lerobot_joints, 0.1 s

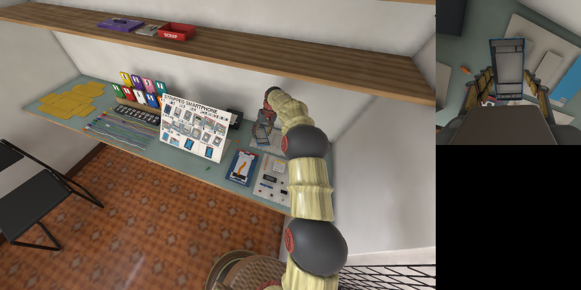R joints -26 49 12 51 0 66 -9, 745 345 868, 1 1 -100, 56 -83 0, 75. Torso joints 126. Camera 44 234 1609, 52 31 -79, 52 -86 0
{"j1.pos": -25.6, "j2.pos": 49.2, "j3.pos": 12.4, "j4.pos": 51.1, "j5.pos": 0.4, "j6.pos": 66.3, "j7.pos": -8.8, "grip.pos": 57, "t1.pos": 126.0}

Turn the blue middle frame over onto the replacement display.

{"j1.pos": -26.5, "j2.pos": 44.4, "j3.pos": 15.0, "j4.pos": 56.4, "j5.pos": 0.5, "j6.pos": 63.4, "j7.pos": -24.5, "grip.pos": 55, "t1.pos": 125.9}
